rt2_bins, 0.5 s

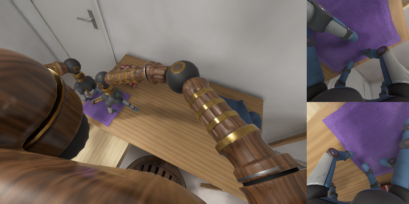R 382 447 806, 0 0 -100, 98 19 0, 42, tips 0 -30 179, 146 0 157, 0 31 178, -144 0 159. L 385 656 806, 0 0 -100, -98 -19 0, 41, tips 0 30 179, 146 0 157, 0 -30 179, -146 0 157. Base. Head 25 59. Camera 95 36 1596, 46 22 -86, 43 -90 0

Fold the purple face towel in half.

0 128 129 124 128 128 128 200 128 128 128 128 128 128 128 128 128 128 128 128 128 127 125 128 128 128 201 128 128 128 128 128 128 128 128 128 128 128 128 128 128 128 128 128
